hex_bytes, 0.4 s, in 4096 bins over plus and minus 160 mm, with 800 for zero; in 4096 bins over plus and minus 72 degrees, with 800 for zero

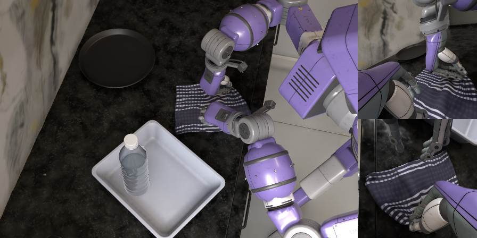R 164 1215 881, 50 77 40, -60 64 -47, 0, tips 15 36 126, 23 50 126, 4 50 126, -13 47 121. L 137 1188 748, 6 95 32, 84 12 -53, 33, tips 15 -23 125, 21 -72 126, 4 -72 126, -13 -71 122. Camera 1259, 1 85 53, 100 -2 0

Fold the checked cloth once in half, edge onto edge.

8007FF801800800800FF2800800800800800800800800800800800800917A158BC83A7AA8F5BD57F58007FE80081B7F980081A7F180080D800
